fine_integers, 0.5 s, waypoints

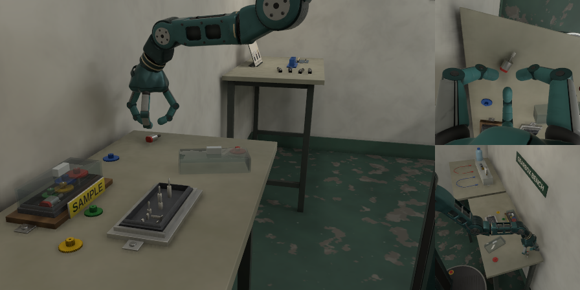R 587 -5 43, 0 0 -100, -99 14 0, 34, tips 0 -26 136, 22 13 136, -22 13 136. Base. Camera 37 798 315, 39 -86 -32, -91 -41 1
58691,-480,4290,20578,-23735,31,3379,0,-2552,13631,2169,1252,13606,-2166,1251,13606,0,0,0

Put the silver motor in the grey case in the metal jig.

58730,-1047,438,20558,-23740,4,3400,0,-2497,13647,2123,1239,13648,-2121,1238,13647,0,0,-3
